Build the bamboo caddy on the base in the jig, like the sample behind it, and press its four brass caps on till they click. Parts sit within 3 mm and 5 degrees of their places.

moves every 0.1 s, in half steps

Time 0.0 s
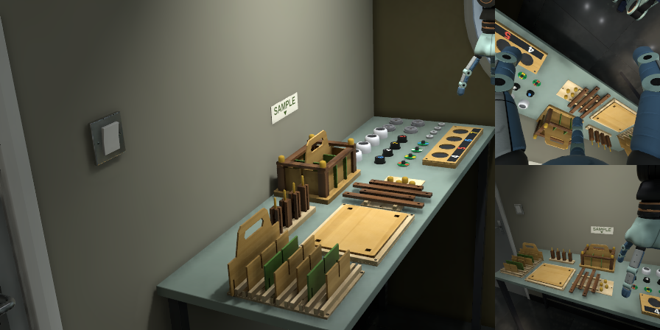C521 R654626700500600499458500409142t500418647i571541647m429541647e700530635

Rt500501500i499499500m501499500
Rt500504500i493496501m507496501
Rt500521505i477487506m523487506
Rt500522505i475486505m525486505
Rt500520503i475486503m525486503
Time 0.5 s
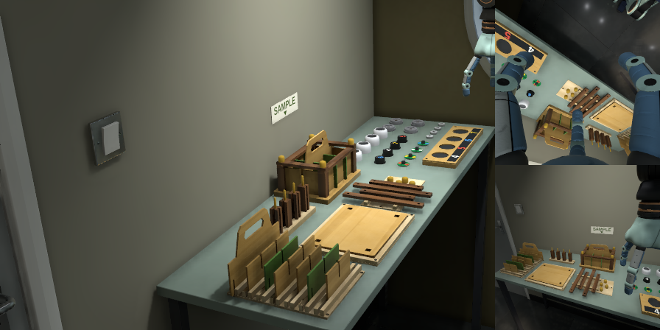C521 R654626700500600499458500409108t500436651i552530651m448530651e700530635

Rt500513500i475486499m525486499
Rt500510499i476486497m524486497
Rt500510498i477487495m523487495
Rt500513496
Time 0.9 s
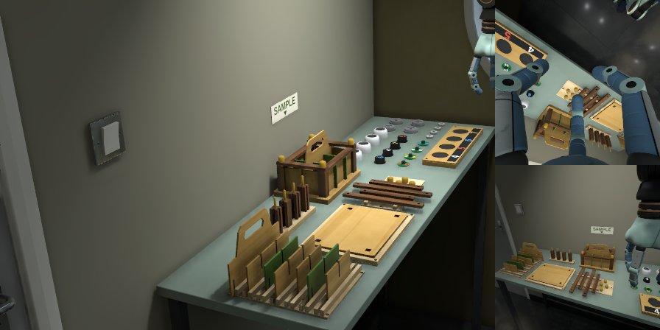C521 R654626700500600499458500409052t500452650i523514649m477514649e700530635

Rt500511496i492495497m508495497
hold
hold
hold
B502503500
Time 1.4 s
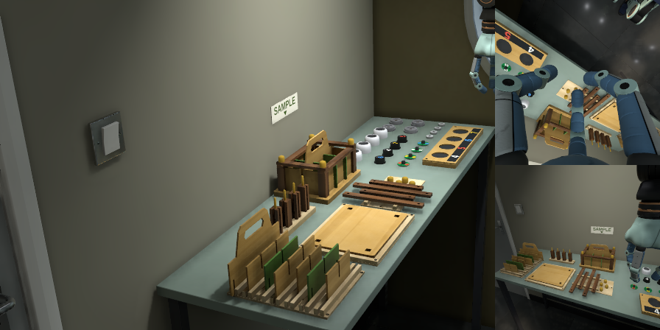C521 R654626700500600499458500409033t500463646i515509647m485509647e700530635

B504507500
B507511500
B510515500
B513519500
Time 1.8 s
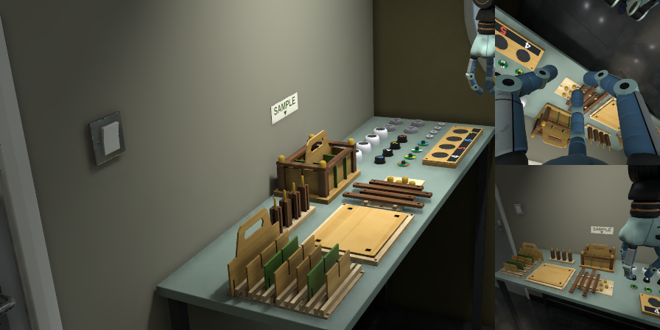C521 R649626697500600499458500409033t500463646i515509647m485509647e696530632

B515523500
B517526500
B519529500
B521532500
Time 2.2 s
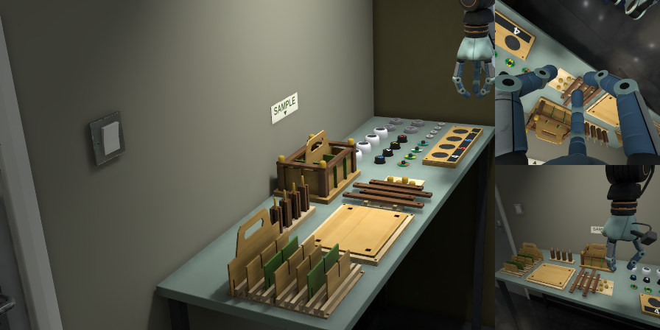C521 R638626690500600499458500409033t500463646i515509647m485509647e684530625

B522534500
B523535501
B524537501
B524537500
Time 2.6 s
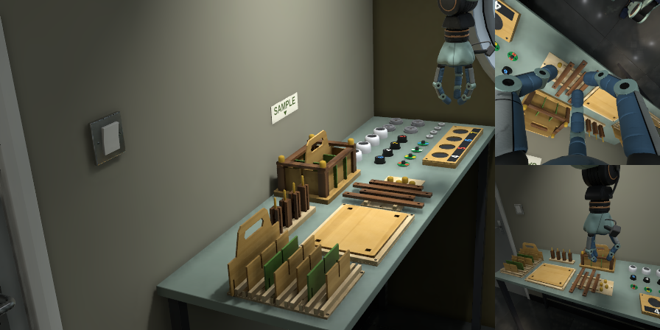C521 R622626680500600499459500409033t500463646i515509647m485509647e669530615

B525538500
B524537500
B524537500
B523534500
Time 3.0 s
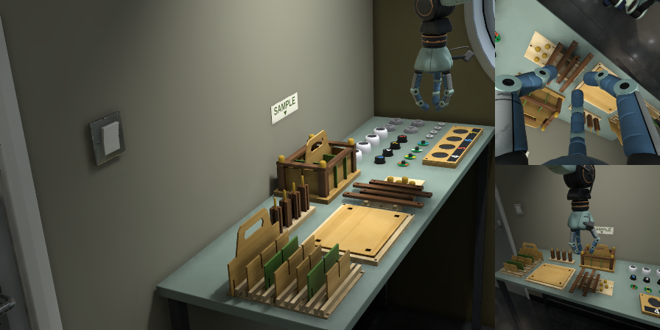C521 R605626669500600499459500409033t500463646i515509647m485509647e652530604

B521532500
B519530500
B518528500
B517525500
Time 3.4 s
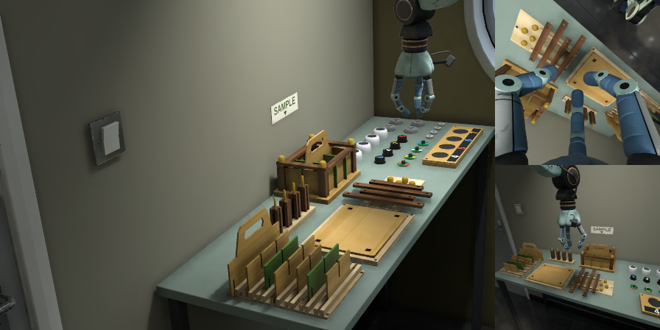C521 R592626660500600499459500409033t500463646i515509647m485509647e639530596

B514522500
B511517500
B509513501
B506509501
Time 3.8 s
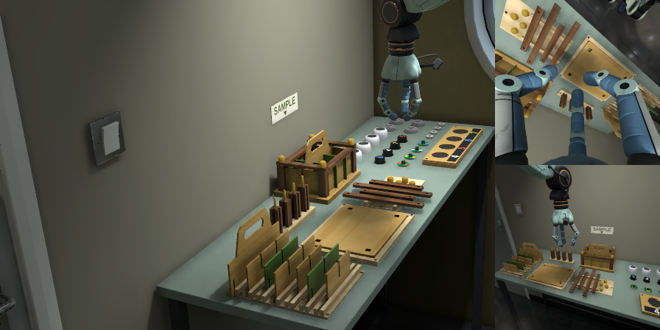C521 R584626655501600500459500409033t500463646i515509647m485509647e631530591

hold
hold
hold
hold
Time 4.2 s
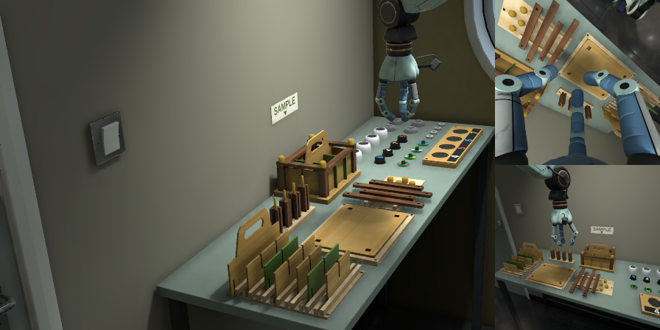C521 R583626655500600499459500409033t500463646i515509647m485509647e630530590

hold
hold
hold
hold
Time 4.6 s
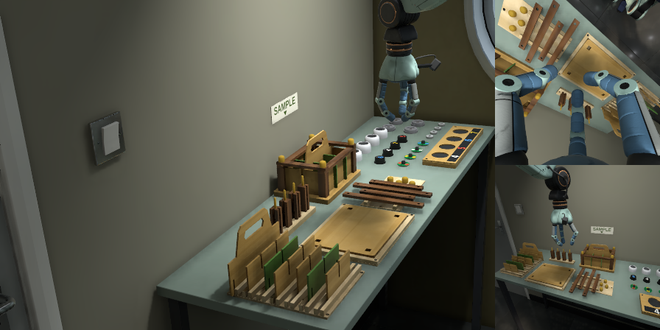C521 R583626655500600499459500409033t500463646i515509647m485509647e630530590

R487504502
R470510504500502500500
R446520509
R424530513500504500500
